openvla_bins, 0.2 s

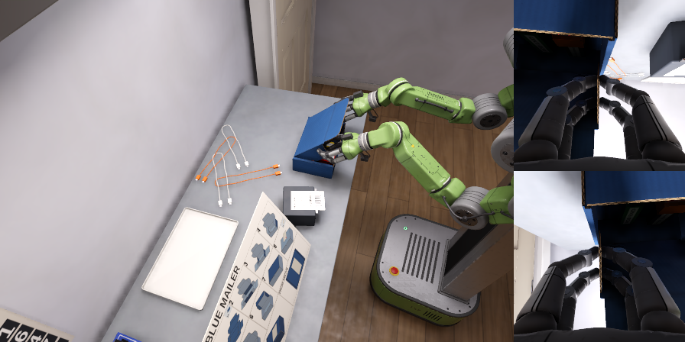R 310 -232 1286, -72 16 67, -37 74 -56, 0, tips 18 -5 145, 18 7 145, -18 7 146, -18 -5 146. L 238 -67 1171, -72 18 67, -30 79 -54, 0, tips 19 4 146, 18 -8 146, -18 -8 145, -18 5 145. Base. Camera 1036, -9 -61 -79

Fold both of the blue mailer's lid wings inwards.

133 133 131 134 116 137 0 128 128 128 128 128 128 128 128 128 128 128 128 133 133 132 135 116 138 1 128 128 128 128 128 128 128 128 128 128 128 128 128 128 128
